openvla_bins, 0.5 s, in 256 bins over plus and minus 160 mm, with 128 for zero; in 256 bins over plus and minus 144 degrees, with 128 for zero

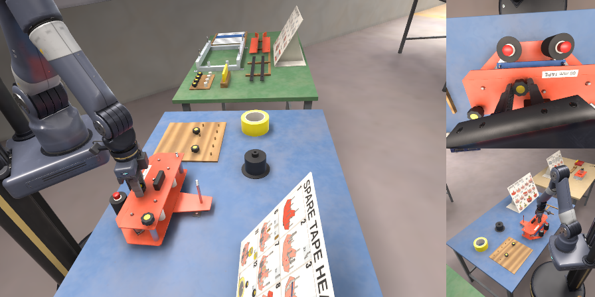R -235 112 746, 9 79 61, -11 -60 80, 30. Base. Camera 625, -9 -79 -61

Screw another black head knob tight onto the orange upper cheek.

127 121 123 128 128 128 93 128 128 128
